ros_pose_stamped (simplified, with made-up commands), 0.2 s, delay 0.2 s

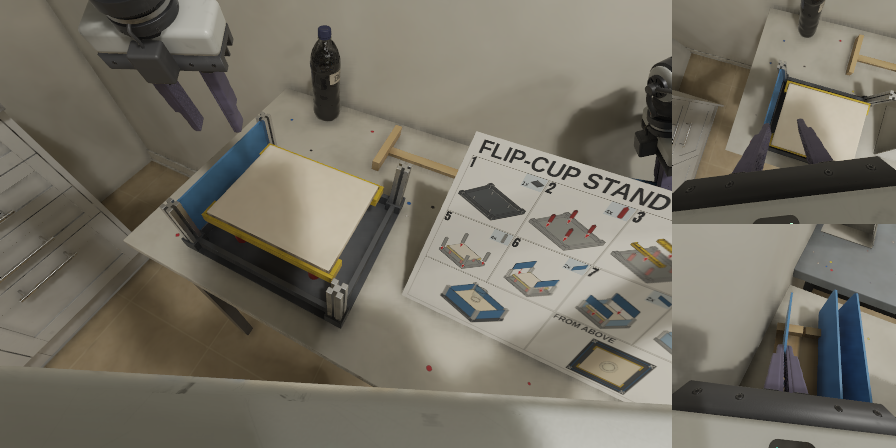R 549 -609 888, -10 -55 -83, -98 17 0, 3. L 506 201 1049, 29 0 -96, 0 -100 0, 50. Base. Head 3 56. Camera 141 4 1332, 56 3 -83, 5 -100 0
right_pose: {position: {x: 0.5492, y: -0.6085, z: 0.8884}, orientation: {x: 0.614, y: -0.733, z: 0.190, w: 0.226}}
right_gripper: {position: 0.0030}
left_pose: {position: {x: 0.5064, y: 0.2008, z: 1.0490}, orientation: {x: 0.989, y: 0.000, z: 0.149, w: 0.000}}
left_gripper: {position: 0.0496}
base: {forward: 0.0000, left: 0.0000, turn_left: 0.000}
head: {pan: 0.052, tilt: 0.979}

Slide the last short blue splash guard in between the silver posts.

right_pose: {position: {x: 0.5496, y: -0.6087, z: 0.9223}, orientation: {x: 0.614, y: -0.733, z: 0.190, w: 0.225}}
right_gripper: {position: 0.0000}
left_pose: {position: {x: 0.5063, y: 0.2008, z: 1.0490}, orientation: {x: 0.989, y: 0.000, z: 0.149, w: 0.000}}
base: {forward: -0.0001, left: 0.0000, turn_left: 0.000}
head: {pan: 0.051, tilt: 0.978}
